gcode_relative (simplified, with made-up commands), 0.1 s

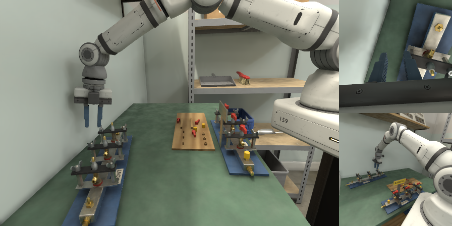R 760 -244 105, 17 3 -99, -98 -13 -17, 27. Base. Camera 643 373 320, -23 -92 -31, -97 25 -3

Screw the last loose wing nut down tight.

G91 G1 X-4.0 Y0.3 Z-0.6 A-0.3 B1.0 C0.0 S27.3
